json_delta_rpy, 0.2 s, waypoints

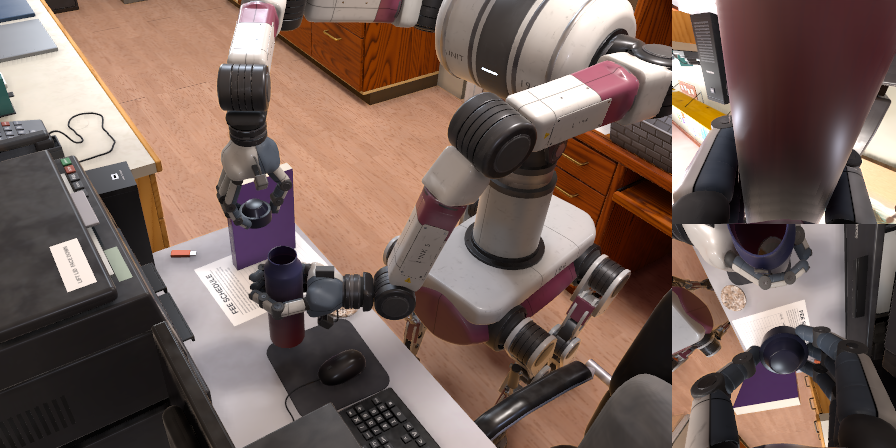R 674 -127 256, 0 -1 -100, 94 -34 0, 48, tips 0 -33 144, 23 21 146, 0 32 146, -23 23 146. L 736 -46 161, 74 -68 -1, 68 74 0, 1, tips 0 12 140, 23 -7 142, 0 -7 142, -23 -7 142. Camera 1153 612 929, -52 -58 -63, -75 66 1

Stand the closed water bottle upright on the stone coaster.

{"right": {"position": {"x": -8.5, "y": 35.4, "z": 19.0}, "rotation": {"roll": -0.3, "pitch": 0.4, "yaw": 11.5}, "grip": 0.26, "thumb": {"thumb_x": 0.0, "thumb_y": 35.3, "thumb_z": -13.7}, "index": {"index_x": 0.0, "index_y": -19.1, "index_z": -6.8}, "middle": {"middle_x": 0.0, "middle_y": -20.9, "middle_z": -5.0}, "ring": {"ring_x": 0.0, "ring_y": -20.2, "ring_z": -7.1}}, "left": {"position": {"x": -38.5, "y": -22.2, "z": -6.0}, "rotation": {"roll": 0.0, "pitch": 0.0, "yaw": -6.5}, "grip": 0.00, "thumb": {"thumb_x": 0.0, "thumb_y": -22.0, "thumb_z": -11.0}, "index": {"index_x": 0.0, "index_y": 8.2, "index_z": -2.4}, "middle": {"middle_x": 0.0, "middle_y": 8.2, "middle_z": -2.4}, "ring": {"ring_x": 0.0, "ring_y": 8.2, "ring_z": -2.4}}}
